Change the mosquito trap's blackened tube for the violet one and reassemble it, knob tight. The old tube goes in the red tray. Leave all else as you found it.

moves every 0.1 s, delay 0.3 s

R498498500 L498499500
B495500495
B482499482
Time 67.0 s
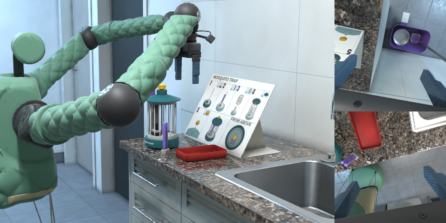C511 R515568694500600500545500411110e464570594 L504575836500600500455500589110e398540903

B467498467
B456498456
B453498453
R498498502 L499499502 B456497457
B470498471
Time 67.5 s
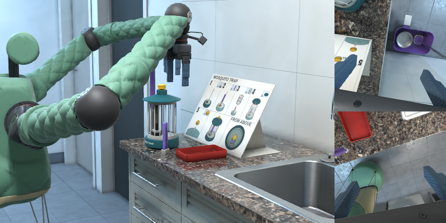C511 R503568678500600500539500408110e449571584 L502576820499600500461500592110e400540896

B486499486
hold
L503502503
hold
hold
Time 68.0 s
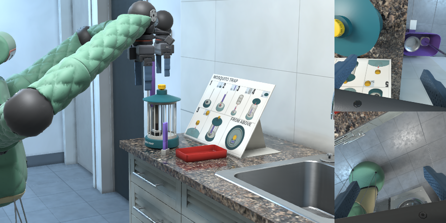C511 R480568654500600500529500404110e414569565 L494575796500600500471500596110e403541880

hold
hold
hold
hold
hold
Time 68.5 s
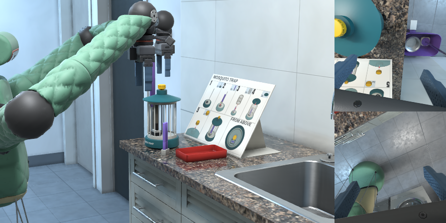C511 R480568653500600500528500404110e413571564 L494574794500600501472499596110e403540880

R498498501 L497497498500500500460
R504497510500504500500 L495492490500503500460
R512497522500509500500 L493486479500507500460
R523496537500519500500 L491478465500515499500
R532496549500529500500e527457534 L489473453500521499463e520490468
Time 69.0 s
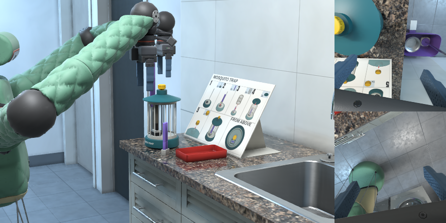C511 R481568654500600500528500404110e413570564 L495575794499600500472500596110e403540880

R535496554500536499500e528452541 L488478448500523500500e521491465
R535495555500539499500e529453545 L487487449499522500500e522495467
R534495554500536499500e530459547 L491503468499514500500
R532495552500532499500e529464548 L495514488500506500500
R524496542500522499500e523475539 L498513501
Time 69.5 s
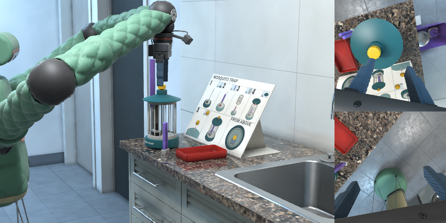C511 R496567676499600500482500402110e423552578 L490564772500600501504499600052e409535868

R516496528501513499500e517485528
R507497512501506499500
hold
hold
hold
